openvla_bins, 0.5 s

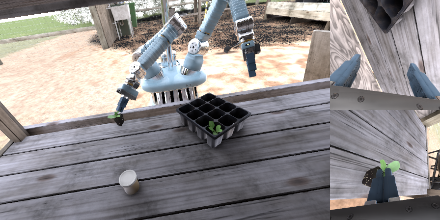R -228 -3 781, -38 91 -15, -67 -38 -64, 4. L 394 -175 699, 11 98 -14, 49 7 87, 94. Camera 931, -12 -80 -59

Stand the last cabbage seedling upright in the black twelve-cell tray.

146 80 86 122 84 95 14 128 128 128 128 128 128 255
